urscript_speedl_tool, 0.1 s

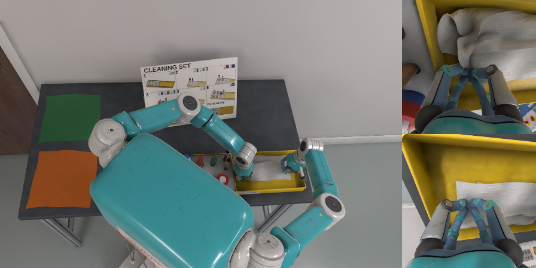R 479 1333 579, -16 99 0, -78 -12 61, 9, tips 0 -11 123, 11 0 124, 0 11 124, -10 0 124. L 287 1347 553, 14 99 0, 60 -9 80, 0, tips 0 6 118, 9 0 119, 0 -8 119, -5 0 118. Base. Camera 2167, 7 87 48, 100 -8 0

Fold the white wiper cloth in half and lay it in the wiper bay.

speedl(in_tool([0.023, 0.004, 0.002, -0.07, 0.10, 0.10]), a=5) # right
rq_move(212) # right
set_thumb([0.000, -0.062, -0.003]) # right
set_index([0.071, 0.000, 0.003]) # right
set_middle([0.000, 0.059, 0.003]) # right
set_ring([-0.070, 0.000, -0.002]) # right
speedl(in_tool([0.000, 0.000, 0.000, 0.00, 0.00, 0.00]), a=5) # left
rq_move(255) # left
set_thumb([0.000, 0.000, 0.000]) # left
set_index([0.000, 0.000, 0.000]) # left
set_middle([0.000, 0.000, 0.000]) # left
set_ring([0.000, 0.000, 0.000]) # left
set_base([0.000, 0.000, 0.00])
